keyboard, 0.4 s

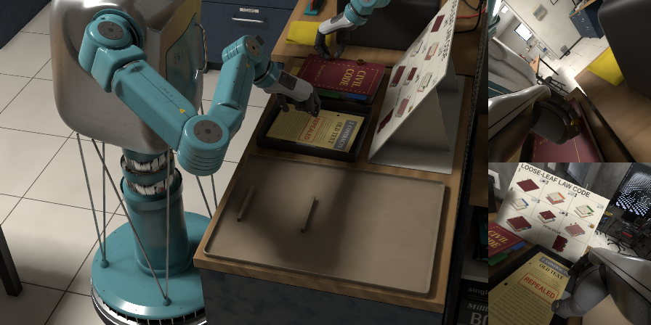R 75 1041 1470, 12 94 31, 93 0 -36, 37, tips 15 11 124, 15 82 126, 6 43 74. L 181 1096 1803, -1 100 0, 97 1 -24, 10, tips 16 -35 123, 24 -60 125, 6 -58 124. Base. Camera 1143, -3 63 78, 100 5 0

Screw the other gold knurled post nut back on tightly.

R> x1 L> e22 x10 middle -1 0 0
